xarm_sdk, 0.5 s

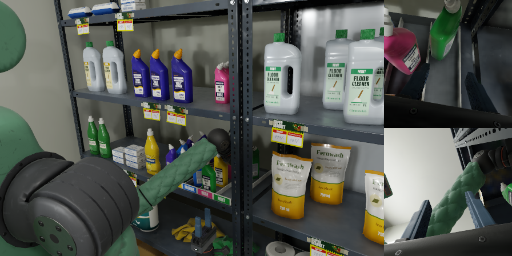R 683 -170 -1, 0 0 100, 99 -15 0, 55. L 953 -245 102, 65 -27 -71, -39 -92 0, 58. Base. Camera -236 -583 642, 86 41 -29, 41 -91 -6
right.set_servo_cartesian([682.9, -169.6, -1.0, 0.2, 0.2, -98.7])
right.set_gripper_position(426)
left.set_servo_cartesian([952.7, -245.3, 102.1, -179.7, -44.8, -22.9])
left.set_gripper_position(445)
base.move(0.0, 0.0, 0.0)

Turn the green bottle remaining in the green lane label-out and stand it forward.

right.set_servo_cartesian([683.3, -169.7, -1.2, 0.2, 0.1, -98.7])
left.set_servo_cartesian([1015.1, -258.0, 98.4, -180.0, -45.1, -10.6])
left.set_gripper_position(538)
base.move(-0.1, 0.0, 0.0)
